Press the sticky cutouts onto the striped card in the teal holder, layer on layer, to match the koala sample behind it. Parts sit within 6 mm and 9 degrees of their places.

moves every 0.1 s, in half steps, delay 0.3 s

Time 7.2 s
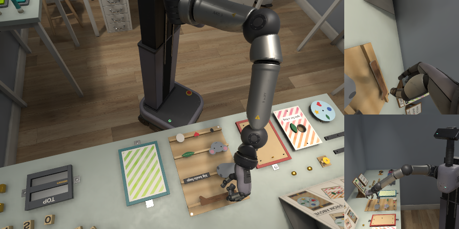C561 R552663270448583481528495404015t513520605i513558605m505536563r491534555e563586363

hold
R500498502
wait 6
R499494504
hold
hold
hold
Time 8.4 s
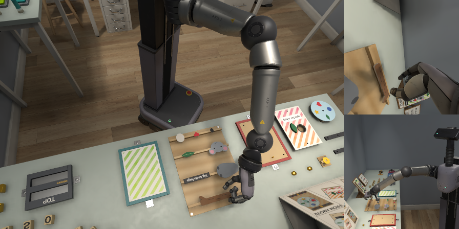C561 R553664269445582482528497404015t513520605i513558605m505536563r492534555e563588362

hold
R482536497500500498500
R467570490499500496500
R465578490
R479556494
R494530501
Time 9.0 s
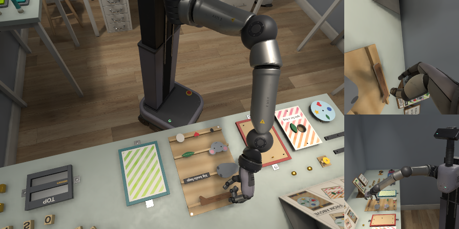C561 R552666269446582482528497404015t513520605i513558605m505536563r491534555e563591361

R499514504t500505500i500497500
R502506502500500500500t500506500i500496500
Ri500496500
Rt500501500i500499500
R500498502500500502500t500501500i500499500m500500499r500500499
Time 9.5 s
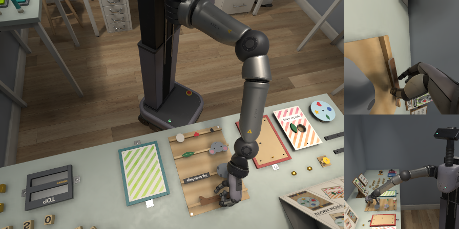C561 R548676268447583481528496404012t513522605i513557605m505536563r492534555e562598360

hold
Rm500500499
R500498502500500502500t500502500i500499500m500500499
hold
R500496502i500499500
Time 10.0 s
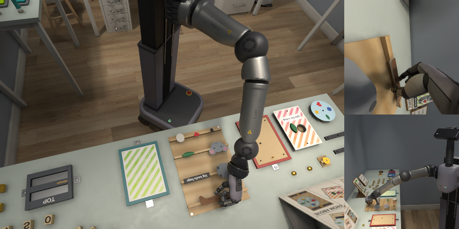C561 R548677268446582482528497404008t513525605i513554605m505536562r492534555e562598359

R500494502t500502499
R500486502
R497478504i500498499
R492472509500492500500
R483472513498482500500i500498500
R466474518498468500500t500502500r500500499
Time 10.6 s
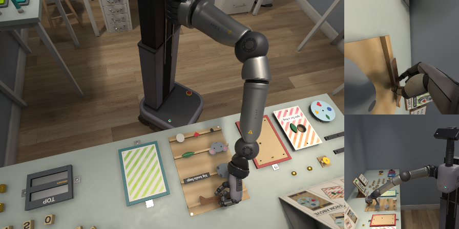C561 R548676268446582482528497404007t513526604i513554605m505536561r492534555e562597360

R451476524500458500500
R440478530500454500500
R437482533500452500500e481456492
R437484533500452500500e478468488
R439486534500450500500e471476480
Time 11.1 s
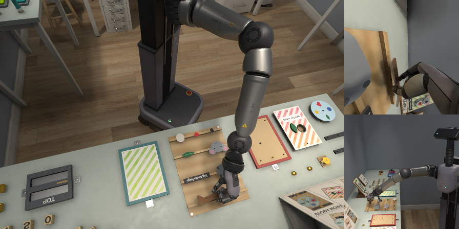C561 R544671269449582473542496409007t513526605i513554606m505536561r492534554e562590361

R437486533500450500500e466482475
R437488533500450500500r500500501
R437490533500450500500
R437492531500450498500
R437494531500450498500
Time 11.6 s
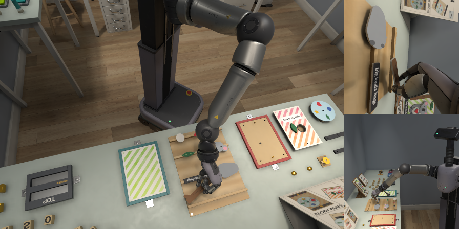C561 R530668276462581456573497432007t513526605i513554606m505536561r492534554e556583357

R435496531500450500500
R435498531500450500500t499501500
R436500529500450500500
R436502529500452500500t500501500
R436502529500452500500
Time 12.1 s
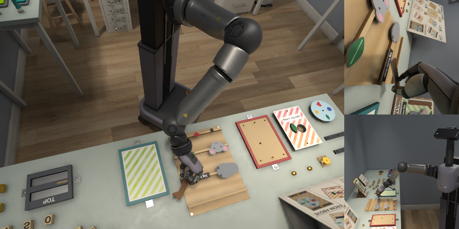C561 R519667281478582446591497458007t513526605i513554606m505536561r492534555e547583351

R436504529500450500500
R438506529500450500500
R438508527500450500500
R443510524500452500500
R454514520500460500500
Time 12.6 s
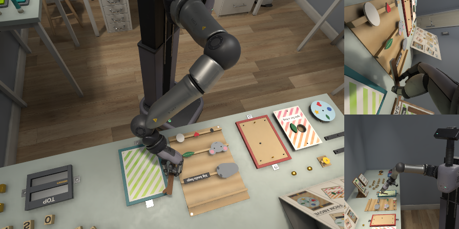C561 R505668287500581442600497496007t513525605i513554606m505536561r492534555e532591342

R469516515500468500500
R484512509
hold
hold
hold
